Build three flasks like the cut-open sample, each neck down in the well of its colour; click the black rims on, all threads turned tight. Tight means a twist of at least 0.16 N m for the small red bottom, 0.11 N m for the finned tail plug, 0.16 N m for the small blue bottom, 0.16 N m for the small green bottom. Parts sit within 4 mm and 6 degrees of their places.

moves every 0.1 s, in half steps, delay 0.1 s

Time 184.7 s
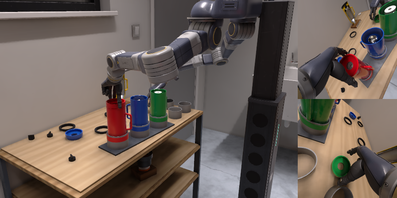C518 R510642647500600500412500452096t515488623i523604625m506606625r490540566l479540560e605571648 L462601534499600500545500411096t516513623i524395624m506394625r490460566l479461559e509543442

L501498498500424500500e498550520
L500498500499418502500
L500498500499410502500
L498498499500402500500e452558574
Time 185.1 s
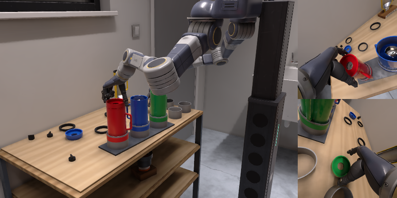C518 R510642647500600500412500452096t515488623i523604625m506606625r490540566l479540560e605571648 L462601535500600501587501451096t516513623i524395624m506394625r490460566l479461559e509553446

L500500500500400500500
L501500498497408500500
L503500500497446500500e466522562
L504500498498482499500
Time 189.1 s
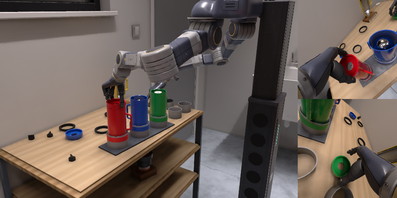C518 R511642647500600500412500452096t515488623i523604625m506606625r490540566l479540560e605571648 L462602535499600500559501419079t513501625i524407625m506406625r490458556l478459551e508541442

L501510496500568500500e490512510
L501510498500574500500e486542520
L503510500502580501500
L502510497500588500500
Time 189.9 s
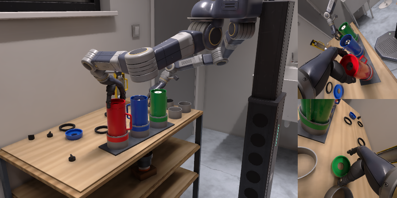C518 R510642647500600500412500452096t515488623i523604625m506606625r490540566l479540560e605571648 L462602535499600501441500419079t514501625i524407625m506407625r490457556l478459551e495545456

L501508498500602500500e445486588
L501508498499602502500e452484588
L501508498499596502500e461482583
L501504498498562499500
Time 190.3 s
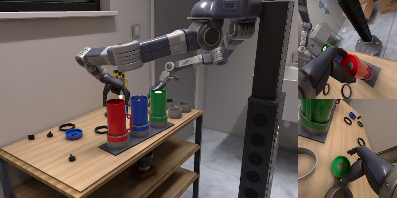C518 R510642647500600500412500452096t515488623i523604625m506606625r490540566l479540560e605571648 L462602535499600501401499483079t515501625i524407625m506406625r490457556l478459551e483541474

L501500498498524499500
hold
hold
hold
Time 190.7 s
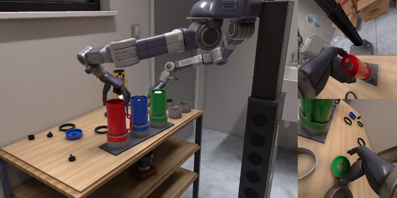C518 R510642647500600500412500452096t515488623i523604625m506606625r490540566l479540560e605571648 L462602535500600501400500502079t515501625i524407625m506406625r490457556l478459551e481539480

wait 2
L503498500t502466498i499518500m500517498
Lt500490501i500505501m500505500
L501496498t500501500i500499500m500499500
Lt500502500i500498500m500498500
Lt500503500i500497500m500497500
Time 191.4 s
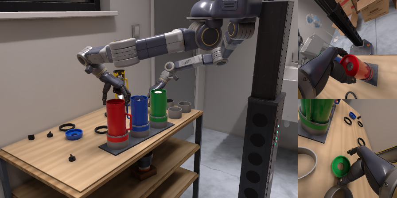C518 R510642647500600500412500452096t515488623i523604625m506606625r490540566l479540560e605571648 L462602535500600501400500502081t515502624i524406625m506406625r490457556l478459551e481539480

Lt500503500i500495500m500495500
Lt500507499i500491499m500489500r500501502l500501501
L503500500502494501500m500492500r500502506l501502505
L503500500500456500500t501504499r500502504l500501504
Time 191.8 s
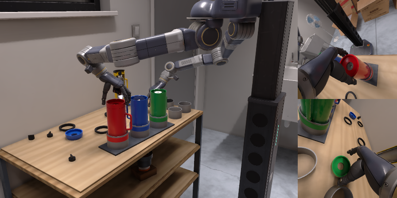C518 R510642647500600500412500452096t515488623i523604625m506606625r490540566l479540560e605571648 L462602535500600501400500502094t514508624i524398625m506398626r490457556l478459551e481538480

L503500500500414500500r500501506l500501503e527516438
L502498497500398500500r500501505l501502503
L502498497500394500500t500501500r500501505
L503498500501394498500r500500502l501501502e562520416
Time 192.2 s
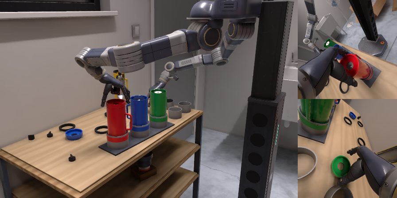C518 R510642647500600500412500452096t515488623i523604625m506606625r490540566l479540560e605571648 L462602535499600500413499451096t515512623i524394624m506394625r490459563l478461556e486542468

L504498501501394498500r500500501
L504500501500394500500r500500501l500499501e564502430
L502500501500398500500
L503498500500412500500l500499501e538464456
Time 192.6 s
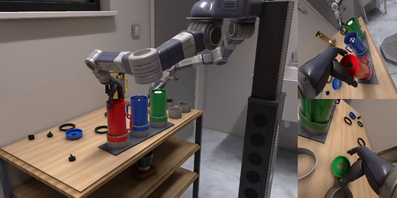C518 R510642647500600500412500452096t515488623i523604625m506606625r490540566l479540560e605571648 L462602535500600500477500403096t515512623i524394624m506394625r490460566l479462558e500544450

L503498500500426500500e517444473
L503500500500432500500
L504500501501434498500e511492491
L504498501501434498500e518546496
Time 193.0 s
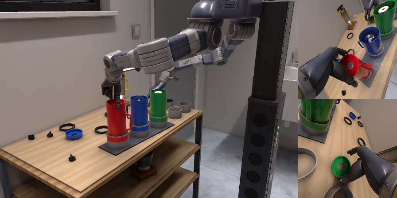C518 R510642646500600500412500452096t515488623i523604625m506606625r490540566l479540560e605571648 L462602534500600499537499407096t515512623i524394624m506394625r490460566l478461559e506535443

L503498502502434501500e521592508
L500500500500426500500e517612524
L498498499500412500500
L498498499497402500500
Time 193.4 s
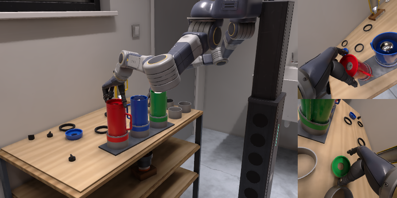C518 R510642646500600500412500452096t515488623i523604625m506606625r490540566l479540560e605571648 L462602535501600501578500438096t515512623i524394624m506394625r490460566l478461559e511551444

L498500499497396500500
L500500500498414499500
L503500500498456499500
hold
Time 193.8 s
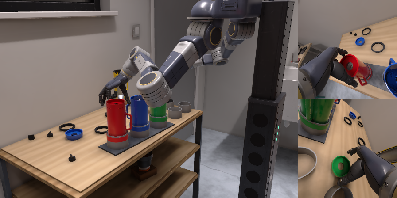C518 R510642647500600500412500452096t515488623i523604625m506606625r490540566l479540560e605571648 L462602535500600502600500504096t515512623i524394624m506394625r490460566l478461559e504566459

hold
hold
hold
hold
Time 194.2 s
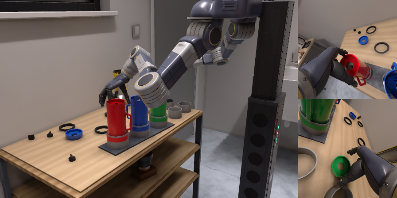C518 R510642646500600500412500452096t515488623i523604625m506606625r490540566l479540560e605571648 L462602535500600501600499510096t515512623i524394624m506394625r490460566l478461559e503566461

Lt500495501i499508501m500505500
hold
Lt500496501i500507500m500505500
Lt500493501i500505500m500505500
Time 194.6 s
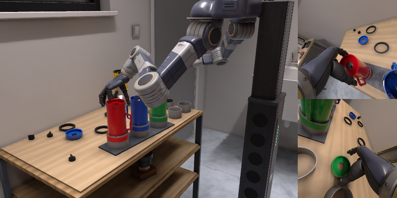C518 R510642647500600500412500452096t515488623i523604625m506606625r490540566l479540560e605571648 L462602535501600501600499509096t515510624i524400625m506397625r490460566l478461559e503566461

Lt500494500i500505500m500505500
Lt500495500i500506500m500505500
Lt500502500i500501500m501505500
Lm501505500
Lm500505500
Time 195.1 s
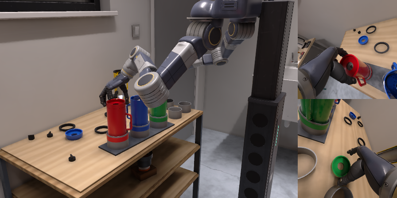C518 R510642647500600500412500452096t515488623i523604625m506606625r490540566l479540560e605571648 L462602535501600501600499509084t515505624i524406625m506405625r490460566l478461559e503566461

Lt500480502i499510501m500506500r500500499
Lt502458498i499521500m499516498r500500497l501499498
Lt504440490i498530498m499526496
Li498531498m500528495r500500497l501499497
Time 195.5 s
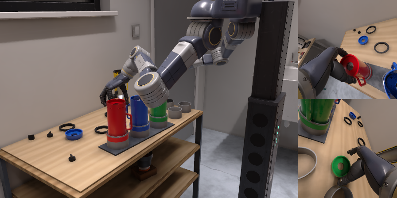C518 R510642647500600500412500452096t515488623i523604625m506606625r490540566l479540560e605571648 L462602535501600501600499509080t515502625i524406625m506406625r490460565l478461559e503566461

Li498532498r500500497
L503504500l500500498
L503518500t503445489r500500497l500500498
L503528500500516500500e513496482
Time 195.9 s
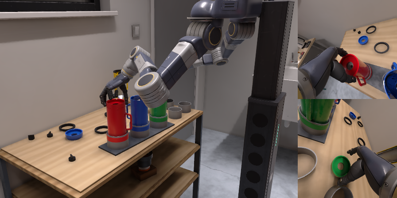C518 R510642647500600500412500452096t515488623i523604625m506606625r490540566l479540560e605571648 L462602535500600501600500509079t515500625i524406625m506406625r490460561l479460555e503566461

L503528500500558500500t504443489i498531498r500499497l500499498e529470445
L501526498498592499500e543450422
L502528497500600497500r500499497l500499498e538436429
L502526497501596498500e521426446
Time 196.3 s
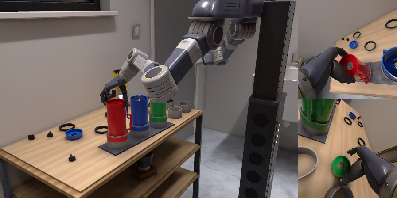C518 R511642647500600500412500452096t515488623i523604625m506606625r490540566l479540560e605571648 L462603535499600501596501471079t513500624i524407625m506406625r490459559l478459553e508559450

L502526497501584498500
L502526497501574498500r500499499l500499499
L502526497500570500500
L501524496500570500500
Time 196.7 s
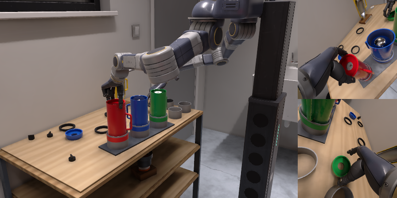C518 R511642647500600500412500452096t515488623i523604625m506606625r490540566l479540560e604571648 L462603535500600501553501415079t513501624i525407625m506406625r490458556l478458551e508543442

L501524496500570500500r500499499
L501524498503574500500e488560528
L501524498501588498500e470558545
L503524500500602500500e447530561
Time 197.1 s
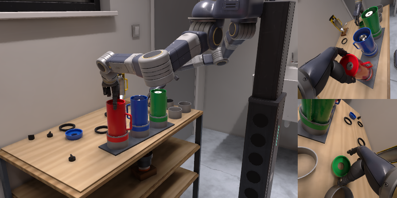C518 R511642647500600500412500452096t515488623i523604625m506606625r490540566l479540560e605571648 L462603535500600501500501400079t514501624i525407625m507407625r490457556l478458551e505546446

L503522500500606500500e435508571
L502522497500608500500e433498580
L502522497501608498500e432482589
L502522497500608500500e441476590
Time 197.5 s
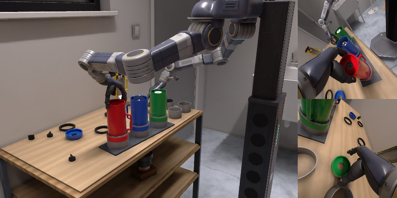C518 R511642647500600500412500452096t515488623i523604625m506606625r490540566l479540560e605571648 L462603535500600501428501430079t516501625i524407625m506407625r490457556l478458551e492547460

L502522497500610500500e450480595
L502520497500602500500e460482587
L501520496500564500500
hold
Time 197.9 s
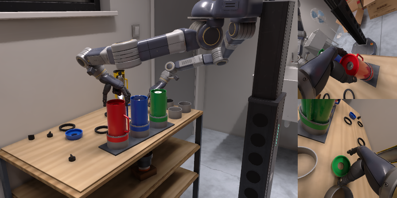C518 R511642647500600500412500452096t515488623i523604625m506606625r490540566l479540560e605570648 L462603535500600501400500497079t518501625i524407625m506407625r490457556l478458551e481540479

L501520496
hold
hold
hold
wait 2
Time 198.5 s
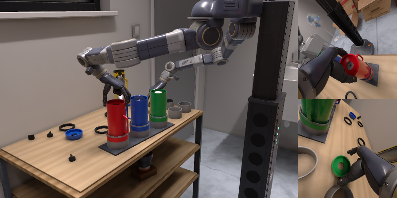C518 R511642647500600500412500452096t515488623i523604625m506606625r490540566l479540560e605570648 L462603535500600501400500501079t518501625i524407625m506407625r490457556l478458551e481540481

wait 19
R496520495
R495538494
R496540495
R498530499
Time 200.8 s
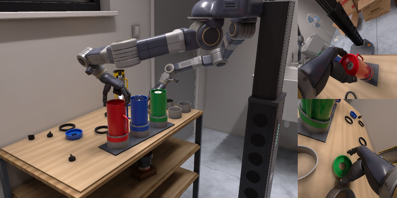C518 R510646646500600500412500452096t515488623i523604625m506606625r490540566l479540560e603572646 L462603535500600501400500501079t518501625i524407625m506407625r490457556l478458551e481540481

R500518497
hold
hold
hold
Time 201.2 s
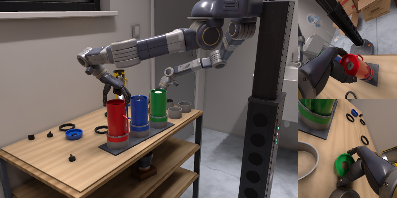C518 R510651646500600500412500452096t515488623i523604625m506606625r490540566l479540560e602574644 L462603535500600501400500501079t518501625i524407625m506407625r490457556l478458551e481540481

hold
hold
R497498498
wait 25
Rt500502501i500499500m500499500 Lt501446490i498529498m500525496
Rt500510502i500495501m500495500 L501512496t500473500i499514501m500512499
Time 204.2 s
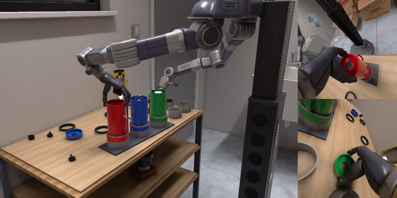C518 R510651646500600500412500452096t515488623i523604625m506606625r490540566l479540560e602574645 L462603535500600501400500501079t518501625i524407625m506407625r490457556l478458551e481540481

Ri500496500 L501504496t500501500i500500501m500500501
R500500497t500506501i501500499m500495500 L500502497t500502500i500499500m500499500
Rt500500501i501506498m500495500 L500502497500502500500t500503500i500498500m500498500
Rm500495500 L502502497t500502501i500497500m500497500
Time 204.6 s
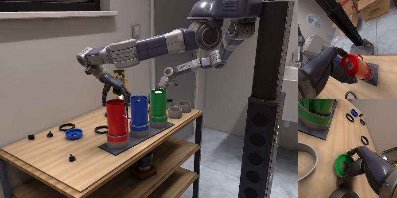C518 R509651646500600500412500452093t514492623i523598627m506601625r490540566l479540560e602574645 L462603535501600501400501502084t518504624i524404625m505405625r490457556l478458551e481540480

Rm500495500 Lt499507499i500491499m501490500r500501502l500501502
Rm500495500 L503500500t498507499i500491499m501487500r500501503
Rm500495500 L503494500m501491499r500502507l501502505
Rm500495500 L503470500t498502499m500498500r500501506l501501503
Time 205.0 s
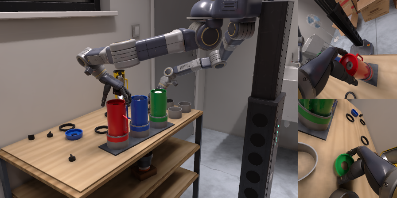C518 R509651646500600500412500452090t515492624i524599626m506594625r490540566l479540560e602574645 L462603535501600501400501502096t517511624i524394624m506393625r490459558l478459553e481540480

Rt500501500m500500499 L503446500l501502505e494460498
Rt501519503i500496501m500493499r500500498l500500499 L503450500497492508500r500500502e496446492
Rt501538502i499487502m500484498r500500497l500500497 L504464498492482514500r500500502e504456481
Rt502550498i499480502m500476496r500500497l501500497 L503468495492476519500t500501500r500500502l500500502
